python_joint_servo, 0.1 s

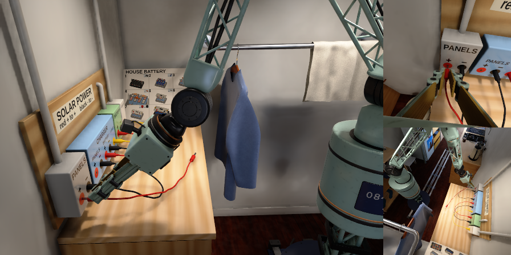R joints 55 42 117 30 -27 -15, 499 -789 122, 22 -69 -69, -95 -30 0, 15. Torso joints 195. Base. Camera 935 -406 541, -87 -26 -41, -28 96 -2
arm.servo_j([0.952, 0.734, 2.035, 0.522, -0.471, -0.255])
arm.gripper.move(0.015)
torso.move(0.195)
base.move(0.000, 0.000, 0.000)

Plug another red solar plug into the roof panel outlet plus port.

arm.servo_j([0.953, 0.747, 2.020, 0.514, -0.493, -0.253])
arm.gripper.move(0.000)
base.move(0.000, 0.000, -0.001)
